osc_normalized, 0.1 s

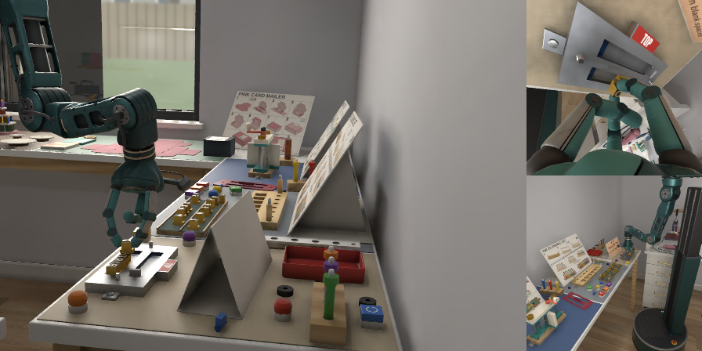R 304 -295 53, -15 -39 -91, -36 -84 42, 26, tips 0 30 107, 12 7 154, -17 10 156. Base. Camera 281 -1251 372, 27 94 -20, 96 -27 4

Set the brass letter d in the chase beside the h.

[0.000, 0.005, -0.010, 0.000, 0.000, 0.000, 0.85, 0.000, 0.000, 0.000, 0.000, 0.000, 0.000, 0.000, 0.000, 0.000, 0.000, 0.000, 0.000]
